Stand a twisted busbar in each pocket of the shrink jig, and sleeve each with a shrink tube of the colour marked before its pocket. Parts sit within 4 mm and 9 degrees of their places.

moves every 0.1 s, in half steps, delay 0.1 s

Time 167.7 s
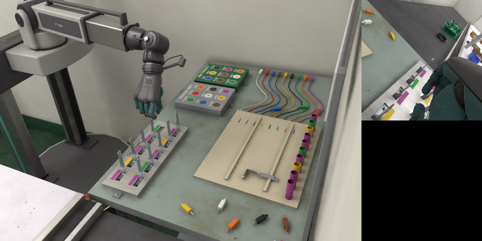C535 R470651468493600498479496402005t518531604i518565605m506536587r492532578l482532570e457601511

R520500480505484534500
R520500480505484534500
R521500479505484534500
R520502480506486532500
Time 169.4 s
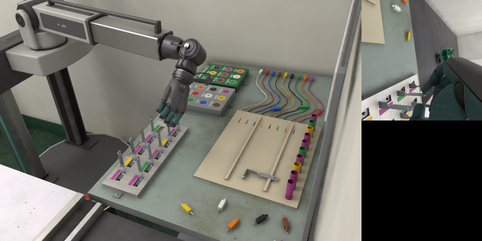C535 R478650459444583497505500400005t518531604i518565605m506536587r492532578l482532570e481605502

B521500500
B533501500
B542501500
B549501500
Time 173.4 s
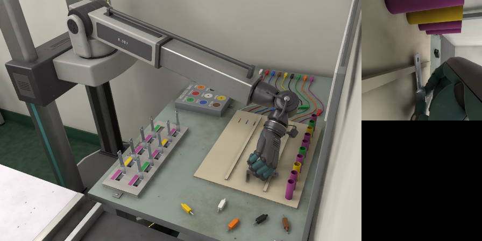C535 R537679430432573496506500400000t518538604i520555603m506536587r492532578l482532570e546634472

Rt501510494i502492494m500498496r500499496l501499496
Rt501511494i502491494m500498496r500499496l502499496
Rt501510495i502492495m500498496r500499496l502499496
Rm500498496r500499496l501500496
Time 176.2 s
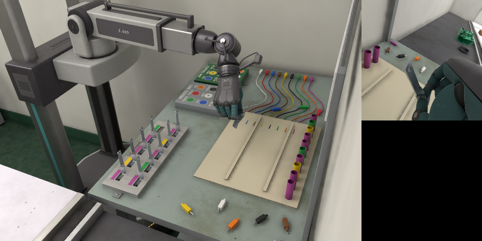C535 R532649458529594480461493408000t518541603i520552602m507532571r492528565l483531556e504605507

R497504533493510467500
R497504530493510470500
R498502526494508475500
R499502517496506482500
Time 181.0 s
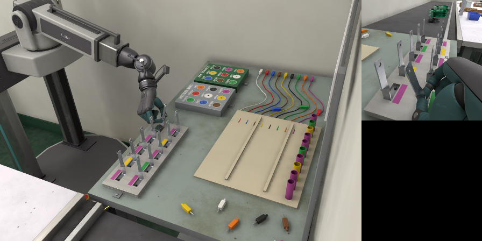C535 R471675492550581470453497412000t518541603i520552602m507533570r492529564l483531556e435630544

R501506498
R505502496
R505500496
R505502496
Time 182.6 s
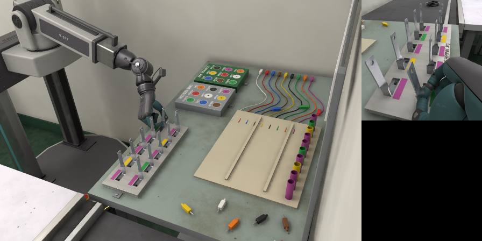C535 R471677493557579479451512414000t518541603i520553602m507533570r492529564l483531556e433629541

R500502497502500501500
hold
hold
Rt502508495i501494496
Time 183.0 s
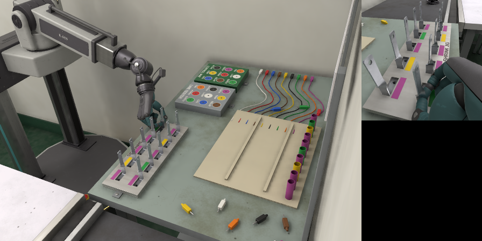C535 R471677493557580479451512414000t518541603i520552602m507533570r492529564l483531556e433629541

Rt501503499i501498499r500500499
Rt500499500i499500500r500500501
R501500498i498501500r499500500
Rt500499500r500500499
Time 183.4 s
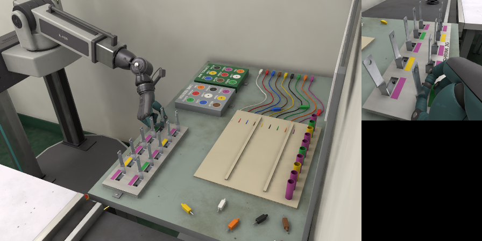C535 R471677493557580479451512414000t518539603i520553602m507533570r492529565l483531556e433629541

Ri500501500r500500499
Rt500497500i499503501
Rt499492501i498509502m500500505r500500503l500499503
Rt500490502i498511502m500500507r499501507l499500508
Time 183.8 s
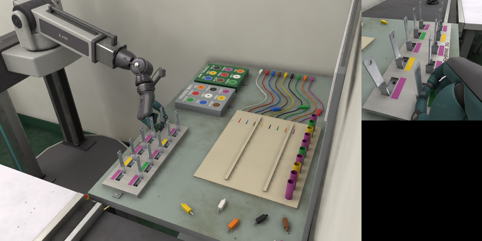C535 R471677493557580479451512414000t518537603i519556603m507533570r492529565l483531556e433629541

Rt500494501i499507501m500502511r499501505l499500507
Rt500499500m500502507r499500503l499502510
Rm499502506r500501503
R500498500r500501503
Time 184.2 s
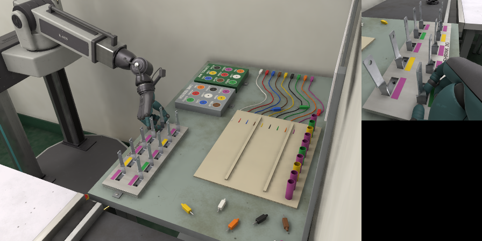C535 R471677493557580479451512414004t518530605i518565605m507534581r492530573l481531567e433629541

R492488501m500501503r500501503
R484478505m500501503r500501503l501501502
R480474507m500501503
R484478505m500501503r500500502
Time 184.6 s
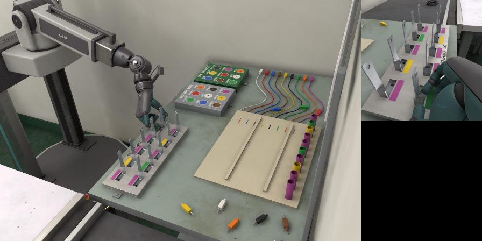C535 R468673494557580479451512414004t518531604i518565605m506535585r492531577l482532570e430626542

R490486503
hold
Rl500500501
hold
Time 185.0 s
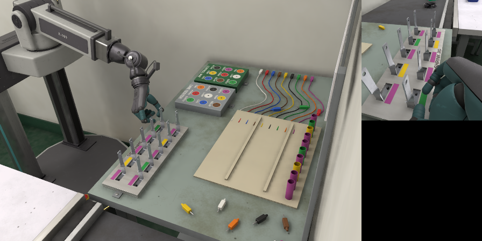C535 R467671495557580479451512414004t518531604i518565605m507536587r492531578l482532571e429624543

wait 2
R500480497
R500458497
R501442498
R501434498
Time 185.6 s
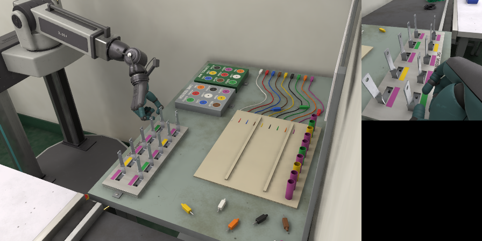C535 R467663494557580479451512414004t518531604i518565605m507536587r492531578l482532571e428618543

R501440498
R501452498
R501468498
R501482498
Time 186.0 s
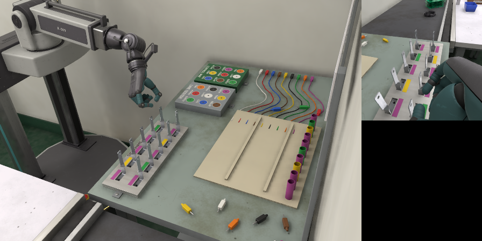C535 R467652494557580479451513414004t518531604i518565605m507536587r492531578l482532571e428609543

R501492498
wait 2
Ri500500501
Rt500497503i499504506m499502504
Rt501487512i498516513m498512519
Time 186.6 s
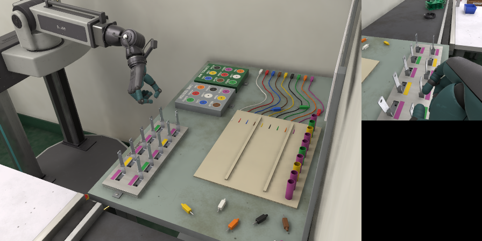C535 R467651494557580479451512414006t518530605i518566607m506536588r492531578l482532571e428608543

Rt501474516i503529514m497539533
Rt499468513i505529508m499560530
Rt498473506i505521501m500549516
Rt498484501i504510499m503532502
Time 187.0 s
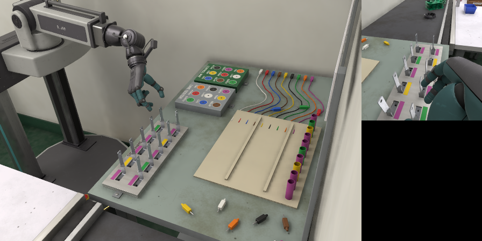C535 R467651494557580479451512414074t518501622i521596620m504584623r492531578l482532571e428608543

Rt498493500i503505499
hold
Rt499502500i500499500m501498500
R507500488498492503500t500506500i500495502m500493500
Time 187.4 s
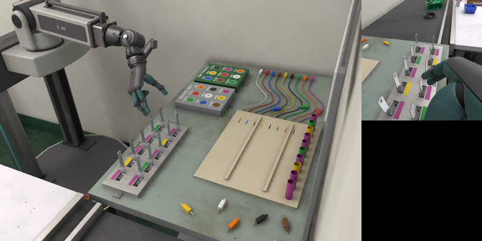C535 R467651494557580479451512414093t515490622i524604619m506604623r492531578l482532571e428608543

R512498477497482508500t500509500i500493502m500490500
R517498468494474511500t500510500i500491503m500490500
R519498462493468512500t500511500i500492502m500490500
R520496460494466515500t500511500i500492502m500489500
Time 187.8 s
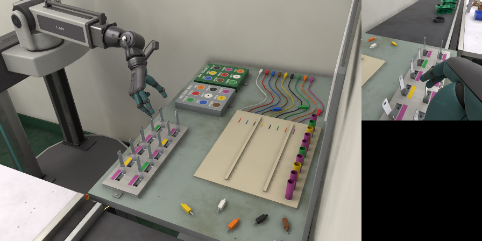C535 R470651488554583486467506406074t515503622i524593622m506591623r492531578l482532571e429608536

R520496460494466515500t500510500i500491501m500489500
R521496458493468512500t499508500i500490501m500489500
R520496460493468512500t499506500i500489500m500489500
R522498461492466514500t500505500i500491500m500495500
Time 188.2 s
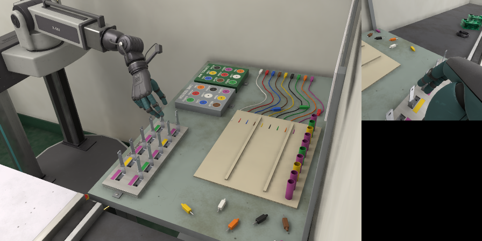C535 R474650480547588495492499400050t515514622i524581623m506577623r492531578l482532571e430606526

R522498461492466514500t500505500i500493500m500495500
R522496461493466512500t500507500m500496500
R522496461493468512500t500507500i500495500m500497500
R522496461492468514500t500501499i500493499m500497499r500500499l501500500
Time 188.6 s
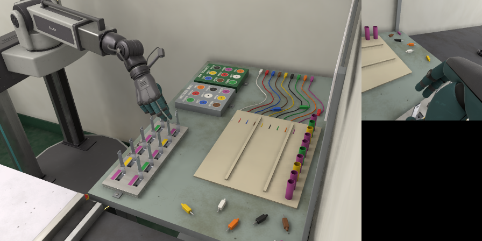C535 R478650473539592500515494401038t515520622i524574623m506572623r492531578l482532571e433605514

R522496461494466515500t500500499i500497500m501500500r499500500
R520498460495466514500t500502500
R522498461493466512500t501508499i500498500m500497500r500500499l500500499
R521496463493466512500t500501500i500501500m499500500r500500499l500500501
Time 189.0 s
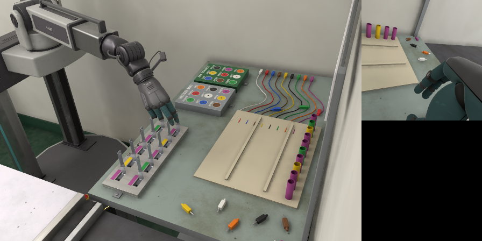C535 R483649465529596504540492409033t515523622i524570623m507571623r491531578l482532570e436603502

R522496464492468514500t499500500m500501500l500500501
R523498460492468514500
R524500458495466514500m500501500
R528504453495466514500
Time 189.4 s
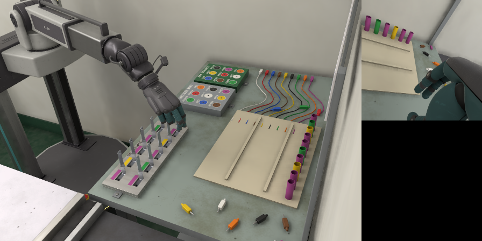C535 R487649456517598505562493422032t515524622i524571623m507571623r491531578l481532571e441601489

R529510449493468512500
R531514443493468512500
R531516443493468512500
R529514452494474511500
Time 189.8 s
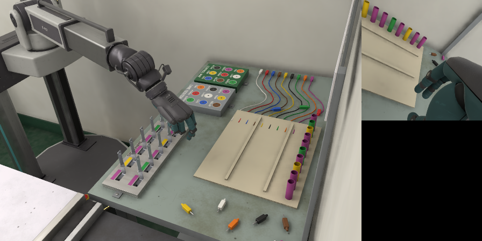C535 R493651445506600503580497441032t515524622i524571623m506571623r491531578l481532571e450602473

R523510462496480509500
R515506474496486505500
R508504483498492503500
R503502492
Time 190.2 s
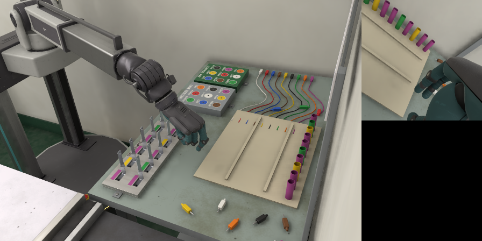C535 R497653437500600500588500452032t515524622i524571623m506571623r491531578l481532571e454602465

hold
hold
hold
hold
B503500500
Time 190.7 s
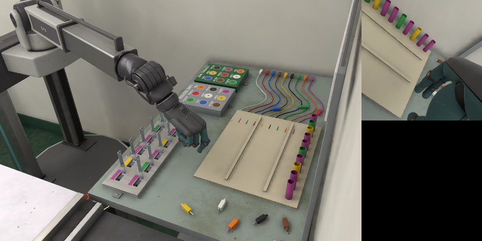C535 R498653437500600500588500453032t515524622i524571623m506571623r491531578l481532571e455602465

B510500500
B521500500
B532501500
B542501500
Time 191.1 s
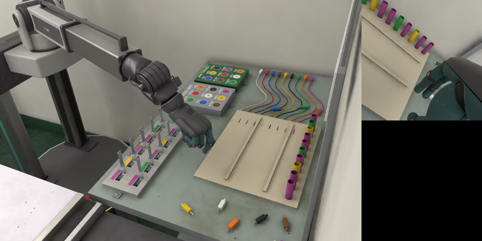C535 R505653433500600500588500453032t515524622i524571623m506571623r491531578l481532571e462602461

B549500500
B555500500
B558501500
B560501500
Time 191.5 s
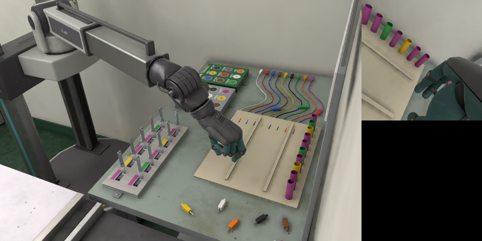C535 R526653422500600500588500453032t515524622i524571623m506571623r491531578l481532571e483602450

B560501500
B557501500
B552501500
B545500500
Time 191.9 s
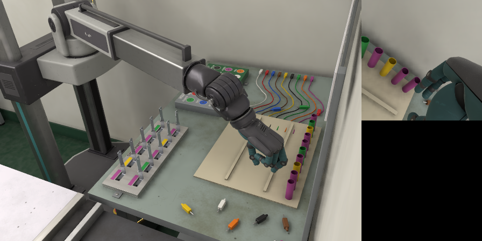C535 R549654411500600500588500453032t515524622i524571623m506571623r491531578l481532571e506602440

B536500500
B526500500
B515500500
hold
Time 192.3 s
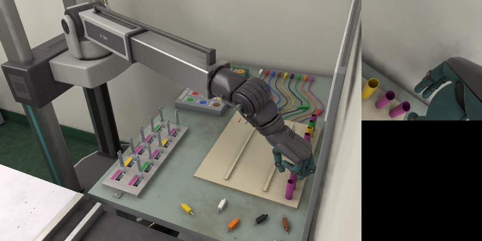C535 R560654406499600500588501453032t515524622i524571623m506571623r491531578l481532571e516602434

hold
hold
hold
hold
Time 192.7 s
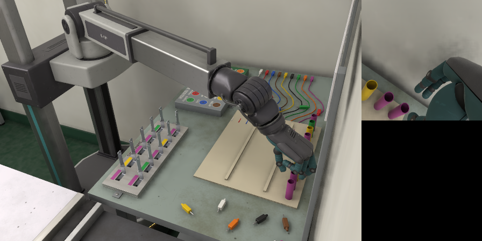C535 R559653406500600500588500453032t515524622i524571623m506571623r491531578l481532571e516602434

hold
hold
R502520501
R503540502500498500500
R503548502
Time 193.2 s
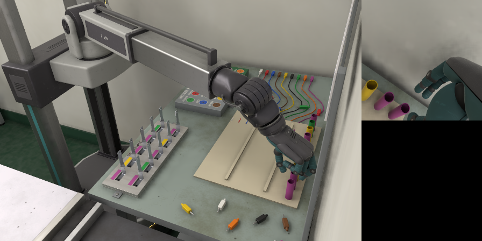C535 R560657406500600500588500453032t515524622i524571623m506571623r491531578l481532571e517606434

R502550501500498500500
R500540500
R500528500
R500514500
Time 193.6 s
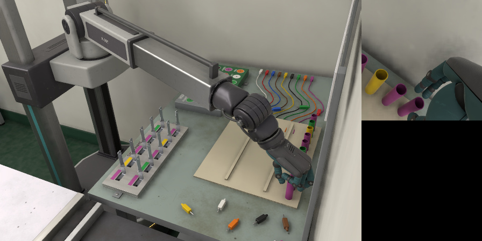C535 R560666406500600500589500454032t515524622i524571623m506571623r491531578l481532571e517614434

hold
hold
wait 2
R502500501
hold
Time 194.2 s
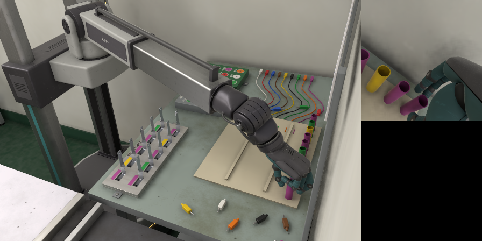C535 R560667407500600500589500454032t515524622i524571623m506571623r491531578l481532571e517614434

hold
R500498500
hold
Rt500501500i500496500m500499500
Rt500505500i500493500m500495500
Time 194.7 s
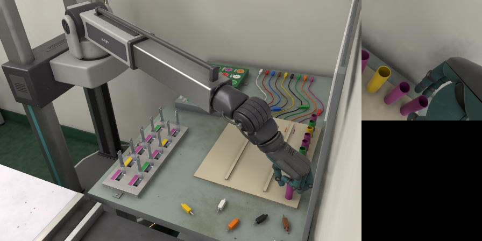C535 R560667407500600500589500454032t515524622i524571623m506571623r491531578l481532571e517614434

Ri500493499
Rt500504500i500492499m500495500
Rt500504500m500495500
Rt500504500m500495500
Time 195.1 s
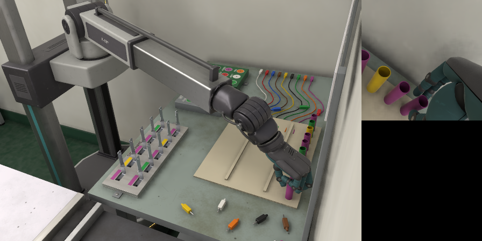C535 R560667407500600500589500454019t515529622i524562623m506565623r491531578l481532571e517614434

Rt500504500i500497499m500495500
Rt500499500i500499500m500495500
Ri500502500m500495500
Rt501503499m500500499
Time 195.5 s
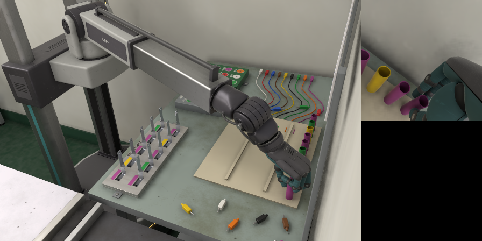C535 R560667407500600500589500454015t514530622i524560622m506559623r491531578l481532571e517614434

Rt501510498i499500500m500499499r500500498l501500499
Rr500499496l502499496
R500498500t500505499r500499496
R500484500t500505498i500496499m500495498r500499496l502499496
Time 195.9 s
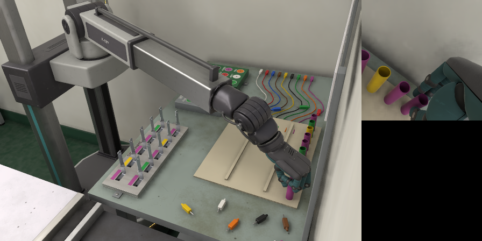C535 R560667407500600500589500454013t515534622i523562623m506561623r491530575l482531567e517614434

R499468502t500507498r500499496l502500496
R491450506i499496499r500499496l502500496
R479436512r500499496l501500497
R461428515501500498500r500499496l501500497
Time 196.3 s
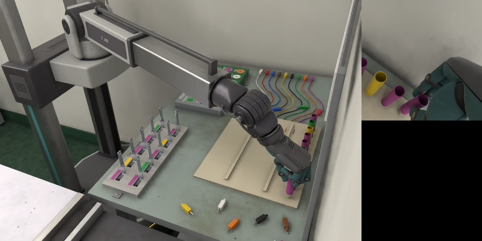C535 R558658408500600500589500454012t515533622i524561622m506560623r492529572l483530563e514605436

R443432519
R424444518507500498500t500509497m500495498r500499496l500500497
R410460517510500497500t500510497i500496499m500494498r500499496
R400472512511498496500t500511496i499495499r500500496
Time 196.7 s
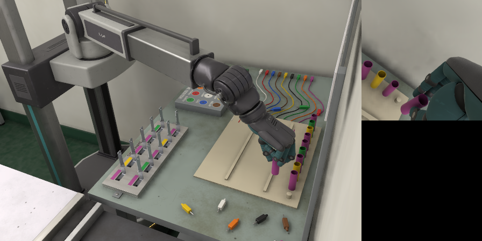C535 R544645411502600503589500454012t515533622i523561623m507560623r492528568l483530559e499594439

R396478512511498496500i499495499r500500497l501501499
R393480512511500496500
R393482512514500495500m499493497r500500497
R393484512514498495500
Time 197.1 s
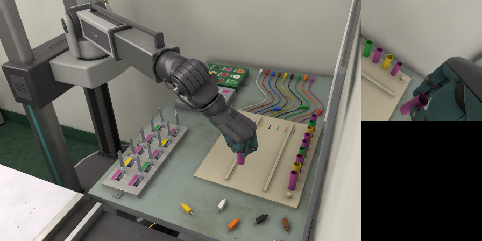C535 R521640415506599510589500454012t515534622i523561623m507560623r492528565l483531557e476591440

R394486510512498497500
R393490512512500497500
R393494512514500495500
R393498512514498495500
